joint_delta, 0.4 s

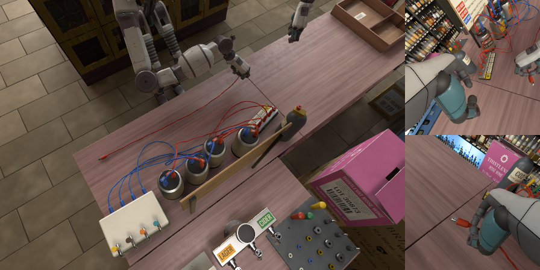R joints 88 19 -72 111 33 -83 64, 659 170 76, -2 12 -99, 95 33 2, 0, tips 25 47 133, 28 67 135, 9 55 79. L joints 147 70 -109 98 110 -59 -16, 738 385 323, 0 0 -100, -75 66 0, 11, tips 24 -36 133, 26 -80 135, 9 -55 93. Torso joints 414. Base. Camera 1218 -566 1184, -31 27 -91, 58 81 4

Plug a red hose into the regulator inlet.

R575465468487472453437501t500509495i501492495m500500500 L498500499500500502500499t500500500i500500500m499500499 T501
